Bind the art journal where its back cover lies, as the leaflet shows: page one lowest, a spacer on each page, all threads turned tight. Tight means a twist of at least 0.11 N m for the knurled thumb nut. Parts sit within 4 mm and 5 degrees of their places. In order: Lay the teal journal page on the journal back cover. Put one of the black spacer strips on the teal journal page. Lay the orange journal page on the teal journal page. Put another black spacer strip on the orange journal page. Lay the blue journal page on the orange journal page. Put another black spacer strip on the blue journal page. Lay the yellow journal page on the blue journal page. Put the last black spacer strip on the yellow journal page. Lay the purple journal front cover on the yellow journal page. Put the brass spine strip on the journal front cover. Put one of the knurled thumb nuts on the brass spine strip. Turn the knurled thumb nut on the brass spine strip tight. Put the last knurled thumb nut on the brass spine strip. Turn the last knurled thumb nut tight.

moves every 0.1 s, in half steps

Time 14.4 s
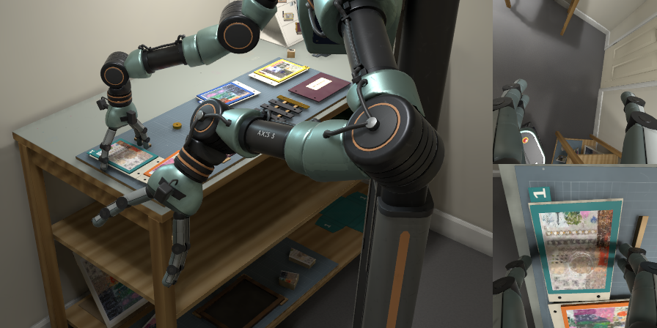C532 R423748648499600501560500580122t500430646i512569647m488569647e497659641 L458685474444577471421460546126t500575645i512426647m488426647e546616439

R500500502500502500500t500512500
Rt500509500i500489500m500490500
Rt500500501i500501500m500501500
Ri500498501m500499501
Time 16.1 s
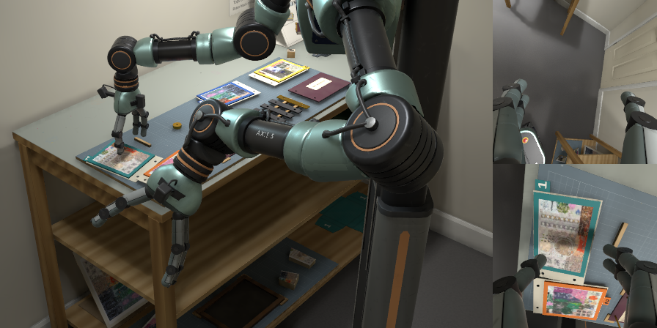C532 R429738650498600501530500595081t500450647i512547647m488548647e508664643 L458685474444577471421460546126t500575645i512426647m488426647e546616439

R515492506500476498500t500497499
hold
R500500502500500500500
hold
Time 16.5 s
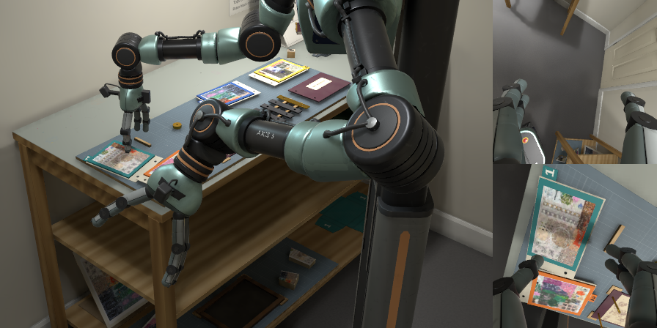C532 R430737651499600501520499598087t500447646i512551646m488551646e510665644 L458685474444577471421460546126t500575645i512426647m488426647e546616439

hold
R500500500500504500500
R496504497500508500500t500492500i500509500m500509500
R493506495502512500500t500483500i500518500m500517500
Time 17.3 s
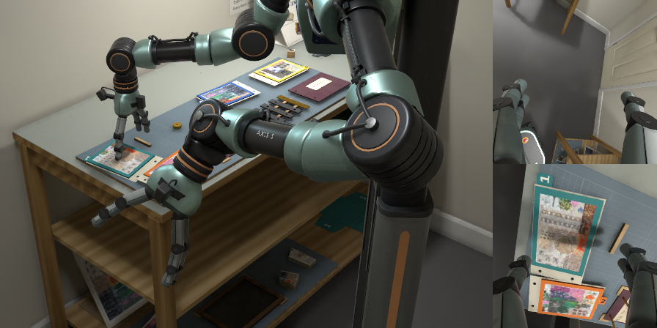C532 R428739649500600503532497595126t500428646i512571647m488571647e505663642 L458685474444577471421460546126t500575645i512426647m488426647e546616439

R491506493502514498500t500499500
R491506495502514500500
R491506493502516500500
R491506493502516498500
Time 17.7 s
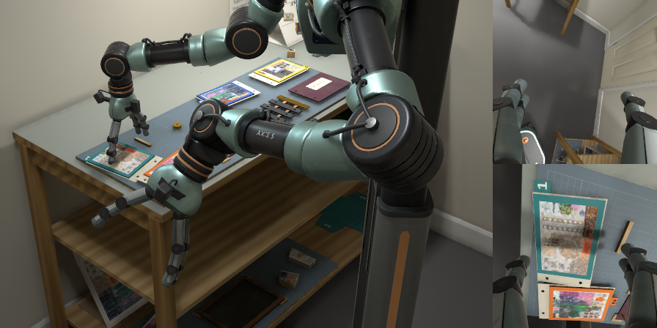C532 R426741647502600504542495590126t500427646i512572647m488572647e502661640 L458685474444577471421460546126t500575645i512426647m488426647e546616439

R489506492502516498500
R491506493502514498500
R491508495502514500500
R494520497500510500500
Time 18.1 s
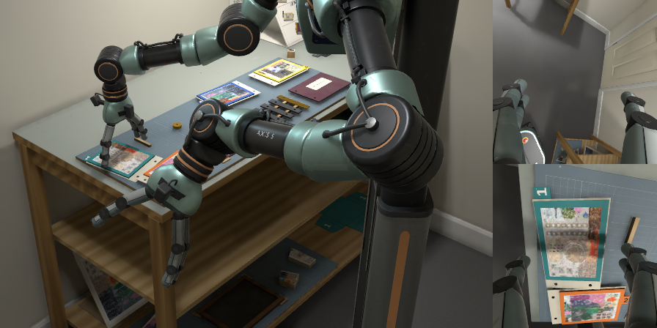C532 R423743646503600506552494585126t500427646i512572647m488572647e497659638 L458685474444577471421460546126t500575645i512426647m488426647e546616439

R498532500
R502530500
R502518502
hold
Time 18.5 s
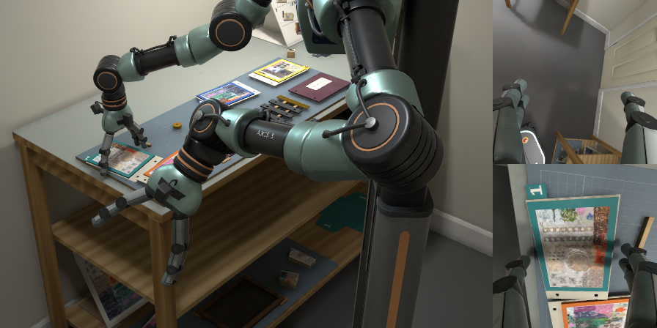C532 R423748645504600505553494584126t500427646i512572647m488572647e493656638 L458685474444577471421460546126t500575645i512426647m488426647e546616439

R502500502
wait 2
Rt500504500i500496500m500496500
R502500500502502500500t500512500i500488500m500488500
hold
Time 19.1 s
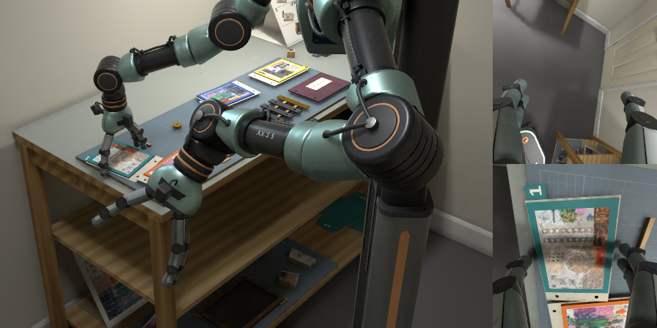C532 R423749646504600506554493584118t500432646i512567647m488567647e492656638 L458685474444577471421460546126t500575645i512426647m488426647e546616439

R502498500500500500500i500497500m500497500
Rt500501500i500500501m500500501
Rt500503501i500499501m500498501
R501498506i500496500
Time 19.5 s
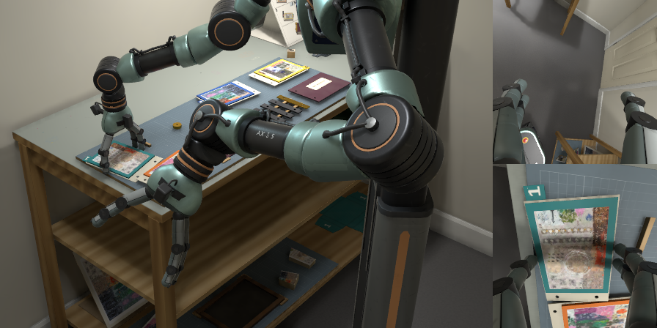C532 R423749645504600506554493584107t500438646i512562648m488562648e492656638 L458685474444577471421460546126t500575645i512426647m488426647e546616439

R500498514t500503501
R496498526t500504501i500497500m500497500
R493498533t500505501m500497500
R492498531
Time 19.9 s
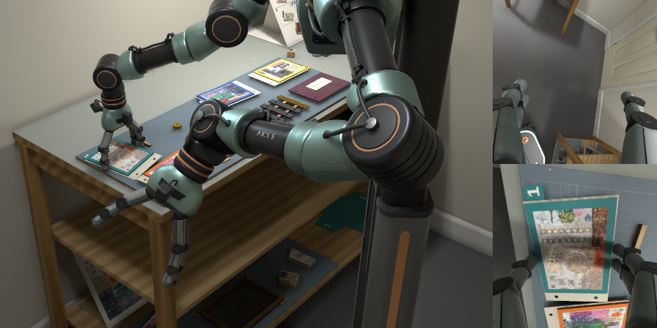C532 R422748650504600506554493584105t500438646i512560647m488560648e490654640 L458685474444577471421460546126t500575645i512426647m488426647e546616439

R495500522t500505500i500497500m500497500
Ri500496500m500496500
Rt500505500
Rt500505500i500497500m500496500
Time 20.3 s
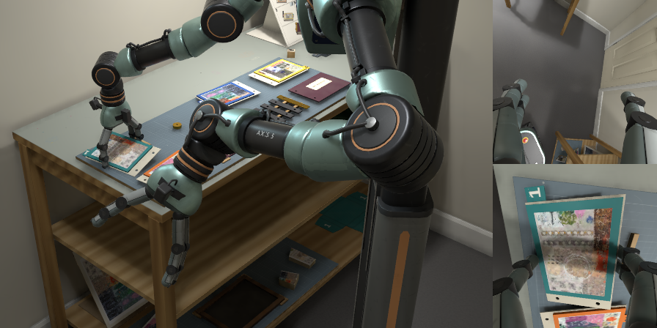C532 R421749652503600505554494584101t500440646i512558647m488558647e488652642 L458685474444577471421460546126t500575645i512426647m488426647e546616439

Rt500506500i500497500
Ri500496500m500497500
Rt500503500i500498500m500498500
Rt500500501i500501500m500501500
Rt500498500i500503500m500502500
Rt500497500i500504500m500504500
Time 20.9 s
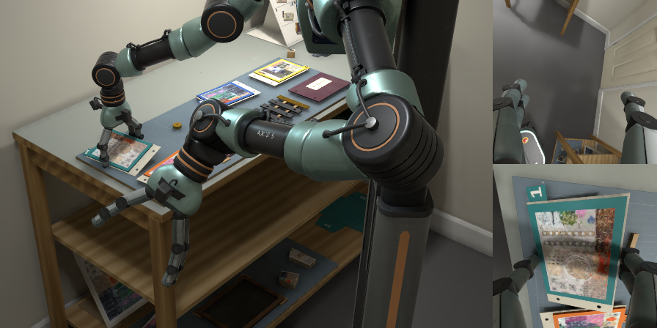C532 R421749652504600506554493584100t500440646i512557647m488557647e489652642 L458685474444577471421460546126t500575645i512426647m488426647e546616439

Rt500496500i500505500m500504500
Rt500493500i500507500m500507500
Rt500492500i500509500m500509500
Rt500490499m500508500
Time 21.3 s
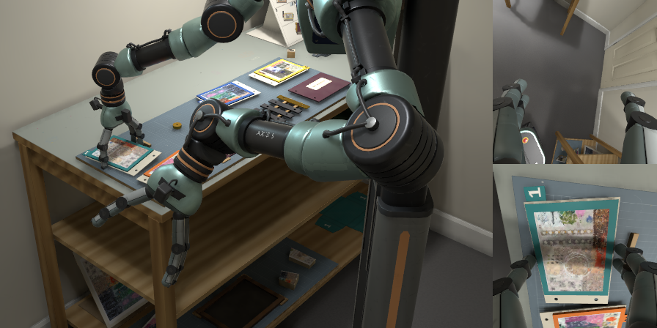C532 R421749652504600506554493584114t500434646i512565647m488564647e489652641 L458685474444577471421460546126t500575645i512426647m488426647e546616439

Rt500491499i500505500
Rt500494499
hold
Rt500501500
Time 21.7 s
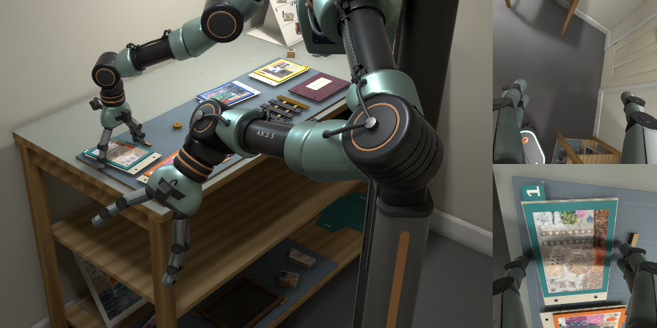C532 R421749652504600506554493584126t500425645i512570647m488569647e488652641 L458685474444577471421460546126t500575645i512426647m488426647e546616439

Rt500503501
Rt500504501
hold
hold
R504500501495500503500t500502501
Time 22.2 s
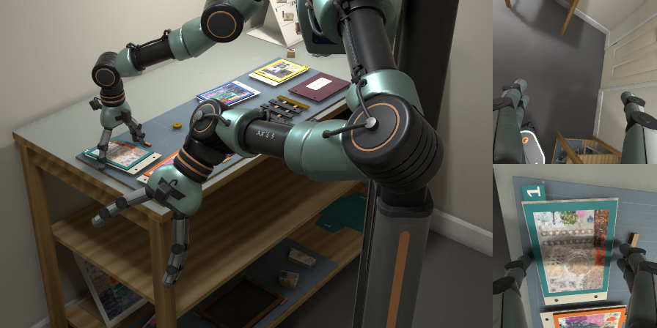C532 R421749652504600506554493584124t500428645i512570647m488569647e488652641 L458685474444577471421460546126t500575645i512426647m488426647e546616439

R506502501491502507500t500505502i500497501m500497501
R506502501491502505500t500506502i500496501m500496501
R504502501i500496501
hold
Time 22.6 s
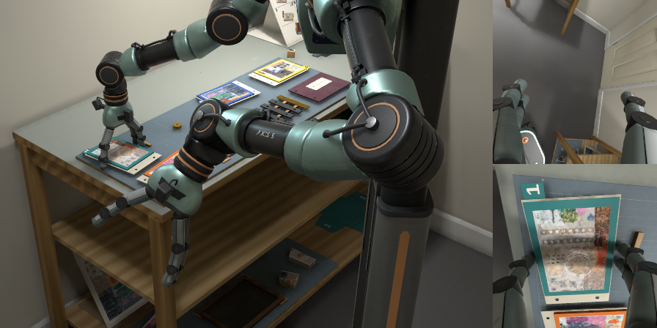C532 R421749652501600501555499584116t500433647i512567648m488566648e491654643 L458685474444577471421460546126t500575645i512426647m488426647e546616439

Rt500503500i500498500m500498500
hold
Ri500498500
Rt500497499i500503499m500503499
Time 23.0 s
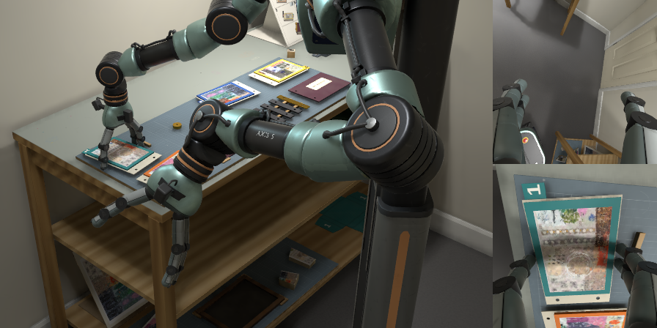C532 R421749652501600501555499584113t500434647i512564648m488564648e491654643 L458685474444577471421460546126t500575645i512426647m488426647e546616439

Rt500496499
Rt500496498i500503499m500503499
hold
Rt500498499
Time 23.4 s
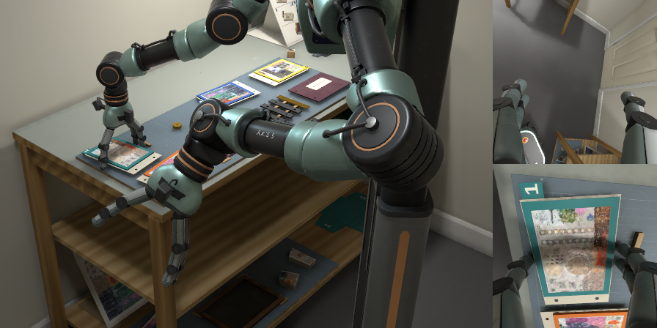C532 R421750652501600501555499584119t500431645i512567647m488567647e491654643 L458685474444577471421460546126t500575645i512426647m488426647e546616439

R502498502t500499500
R502498502t500501501
hold
hold
Rt500509500i500492500m500492500
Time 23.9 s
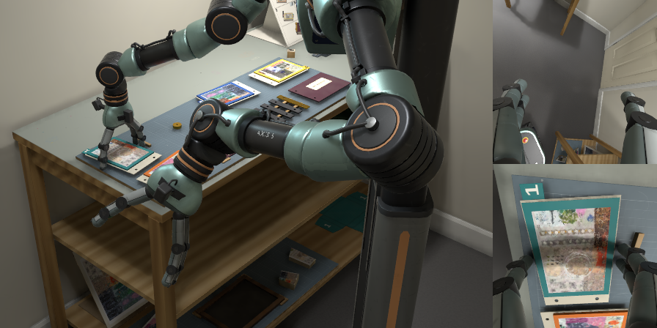C532 R421750652501600501555499584119t500431646i512567647m488567647e491654643 L458685474444577471421460546126t500575645i512426647m488426647e546616439

Rt500512500i500489500m500489500
Rt500511500i500489500m500489500
R504500501502500500500t500503501i500501500m500501500
Rt500502502i500499501m500499501
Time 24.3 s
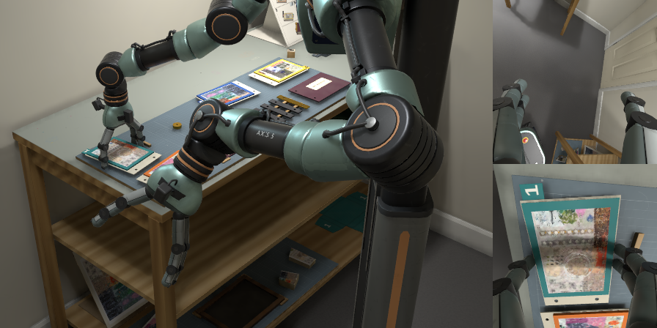C532 R421750652500600502555498584109t500436645i512562647m488562647e491654643 L458685474444577471421460546126t500575645i512426647m488426647e546616439

Rt500506502i500495501m500495501
Rt500508502i500491502m500491502
R502500500
Rt500511501i500491501m500491501
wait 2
R504490503500498500500
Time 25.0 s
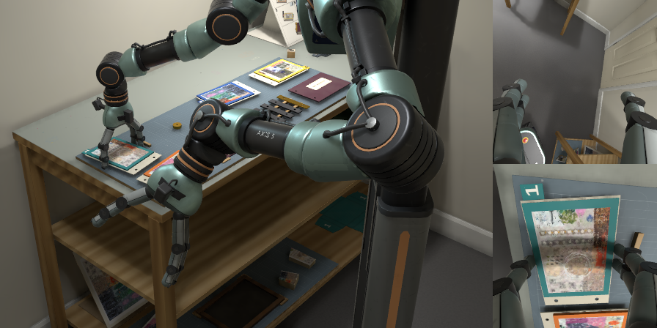C532 R421750652500600502555499584106t500437646i512560647m488560647e491654643 L458685474444577471421460546126t500575645i512426647m488426647e546616439

R506476503500492500500
R513452508500478500500
R523436509500462500500
R536438515500442500500
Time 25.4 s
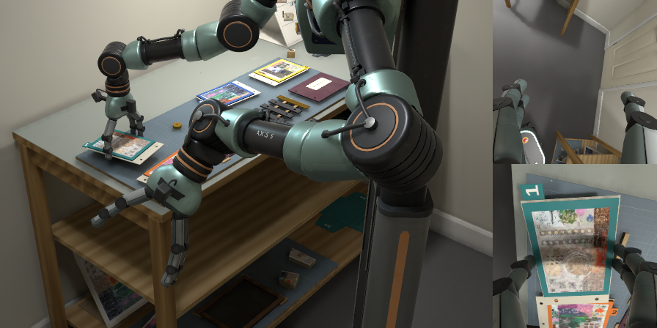C532 R423741653500600502542498591106t500437646i512560647m488560647e499660644 L458685474444577471421460546126t500575645i512426647m488426647e546616439

R546456518498426498500
R553476523498414498500
R553490523498410498500
R553498523498410498500
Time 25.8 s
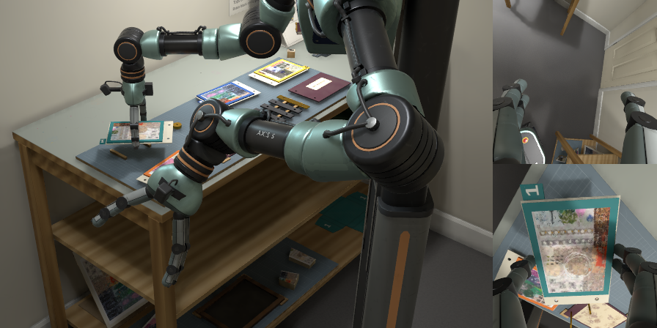C532 R433735657500600501486499599106t500437646i512560647m488560647e511665648 L458685474444577471421460546126t500575645i512426647m488426647e546616439

R549500523498412498500
R551500523498410498500
R554498521498408500500
R552498521498412500500
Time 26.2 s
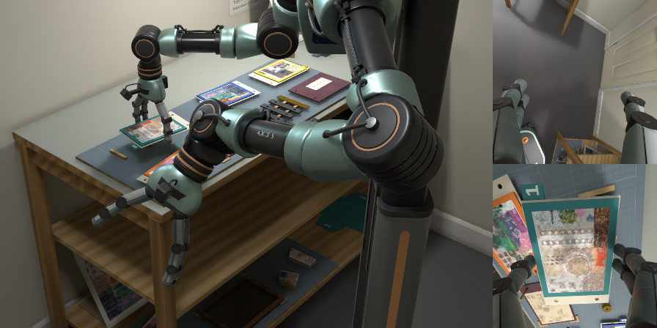C532 R443735661501600501430500572106t500437646i512560647m488560647e522667653 L458685474444577471421460546126t500575645i512426647m488426647e546616439

R553500523500412500500
R552500521500410500500
R552498521498412498500
R552498521498410498500
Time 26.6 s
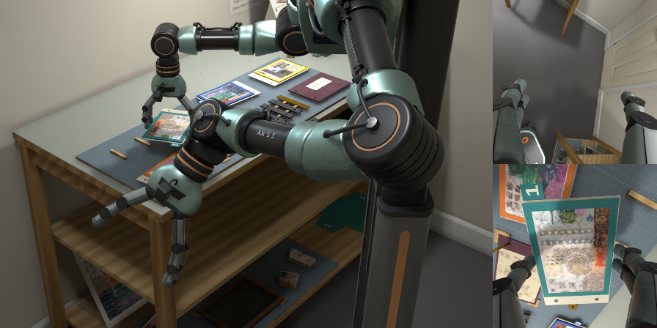C532 R454736665501600501401500517106t500437646i512560647m488560647e532667659 L458685474444577471421460546126t500575645i512426647m488426647e546616439

R551498523498410500500
R551500523498412500500
R551498523498412500500
R554500521498410500500
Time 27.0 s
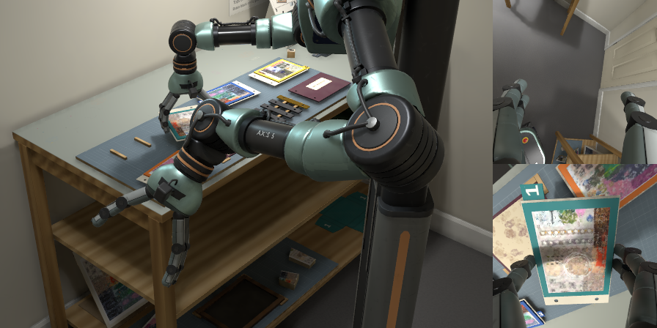C532 R464736669501600500411501455106t500437646i512560647m488560647e542664666 L458685474444577471421460546126t500575645i512426647m488426647e546616439

R552498521500412500500
R554500521500410500500
R550498521498410500500
R552498521498410498500
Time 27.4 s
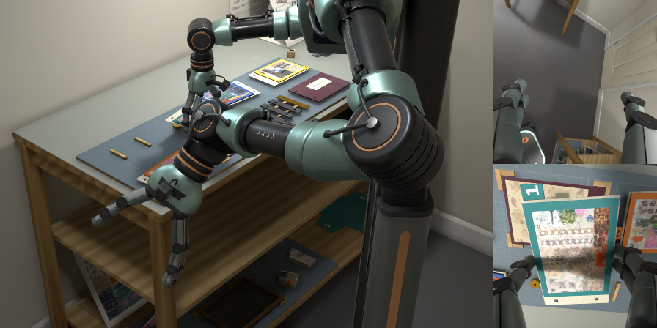C532 R474736673501600500455500411106t500437646i512560647m488560647e552660674 L458685474444577471421460546126t500575645i512426647m488426647e546616439

R552498521498412500500
R554500521498412500500
R553500523498410500500
R552498521498410500500
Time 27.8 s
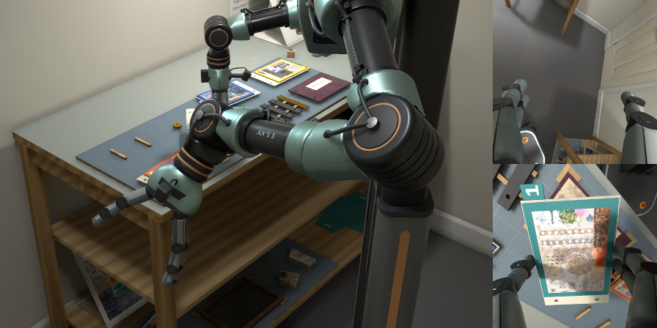C532 R485736678501600500516499401106t500437646i512560647m488560647e560652682 L458685474444577471421460546126t500575645i512426647m488426647e546616439

R552498521498412502500
R546504518498420502500
R542510518500430500500
R529514512500450500500
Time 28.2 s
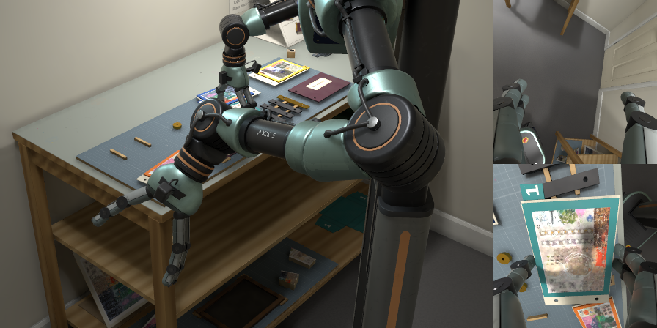C532 R494737682501600499567499426106t500437646i512560647m488560647e565644688 L458685474444577471421460546126t500575645i512426647m488426647e546616439

R515514506500472500500
R508510503500488500500
hold
hold
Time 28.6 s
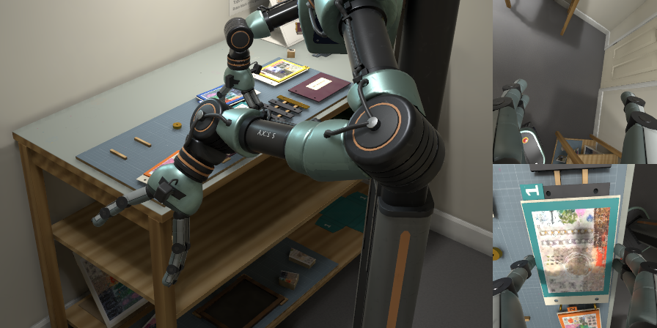C532 R496739682501600499577499436106t500437646i512560647m488560647e566644688 L458685474444577471421460546126t500575645i512426647m488426647e546616439

hold
hold
R500498498
hold
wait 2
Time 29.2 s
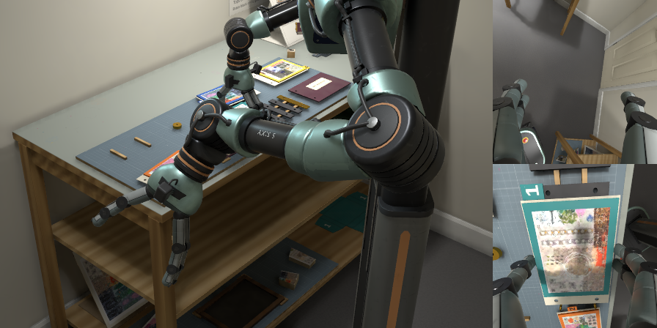C532 R496739682501600499576499436106t500437646i512560647m488560647e566644688 L458685474444577471421460546126t500575645i512426647m488426647e546616439

R493500491
R487500480
R480500471
R476500466502500502500
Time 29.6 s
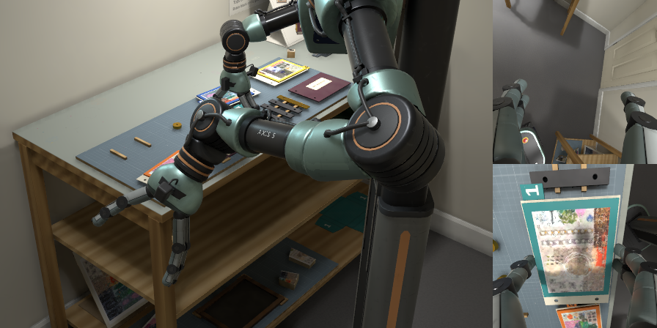C532 R493739678501600500576499436106t500437646i512560647m488560647e565648684 L458685474444577471421460546126t500575645i512426647m488426647e546616439

R478500471
R487500480
R495502491
R498506498
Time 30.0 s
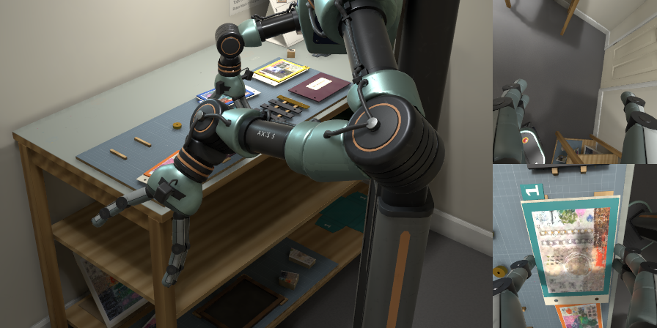C532 R490740674500600500576500436106t500437646i512560647m488560647e564653679 L458685474444577471421460546126t500575645i512426647m488426647e546616439

R500508500
R502508500
R502506500
R502508500
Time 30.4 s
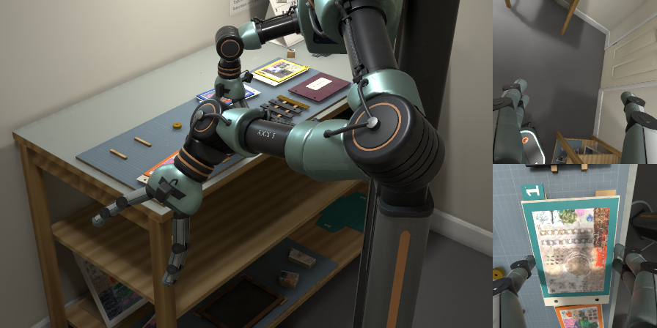C532 R490741674500600500576500436106t500437646i512560647m488560647e564654677 L458685474444577471421460546126t500575645i512426647m488426647e546616439

R502514500
R502520500
R502522500
R500524500
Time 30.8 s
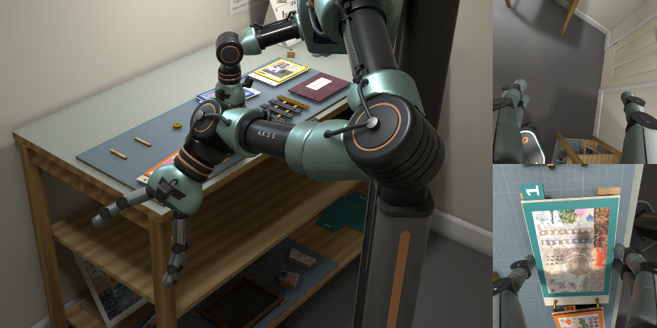C532 R490746674500600500576500435106t500437646i512560647m488560647e563656675 L458685474444577471421460546126t500575645i512426647m488426647e546616439

R500524500500500500500
R502522500498500498500
R502512500
R500504500500500500500
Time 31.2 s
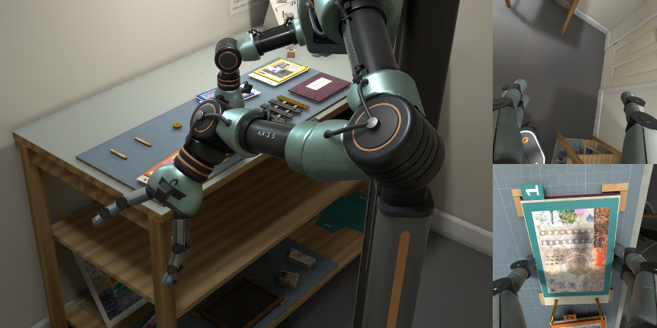C532 R490749674501600500576499436106t500437646i512560647m488560647e562658672 L458685474444577471421460546126t500575645i512426647m488426647e546616439

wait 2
Rt500508502i500494501m500494501
Rt500503500i500498500m500498500
R502498500t500499500i500501500m500501500
Rt500498500i500502500m500502500
